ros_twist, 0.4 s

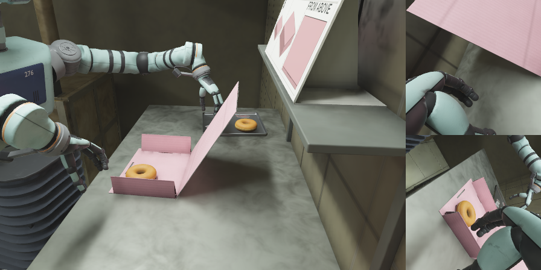R 474 -196 968, 33 6 -94, -9 100 3, 68, tips 12 -1 104, 18 80 105, 3 79 105. L 608 283 963, 0 -1 -100, -89 46 0, 45, tips 13 -11 104, 18 -68 105, 4 -68 105. Base. Camera 857 -647 1327, -26 87 -43, 96 28 0

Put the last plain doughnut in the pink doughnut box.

right_twist: {linear: {x: 0.001, y: 0.000, z: 0.000}, angular: {x: 0.00, y: 0.00, z: 0.00}}
right_gripper: {position: 0.067}
right_thumb: {thumb_x: 0.000, thumb_y: 0.000, thumb_z: 0.000}
right_index: {index_x: 0.000, index_y: 0.000, index_z: 0.000}
right_middle: {middle_x: 0.000, middle_y: 0.000, middle_z: 0.000}
left_twist: {linear: {x: 0.191, y: 0.157, z: -0.005}, angular: {x: 0.00, y: 0.00, z: -0.23}}
left_gripper: {position: 0.045}
left_thumb: {thumb_x: 0.000, thumb_y: 0.000, thumb_z: 0.000}
left_index: {index_x: 0.000, index_y: 0.000, index_z: 0.000}
left_middle: {middle_x: 0.000, middle_y: 0.000, middle_z: 0.000}
cmd_vel: {linear: {x: 0.000, y: 0.000}, angular: {z: 0.000}}
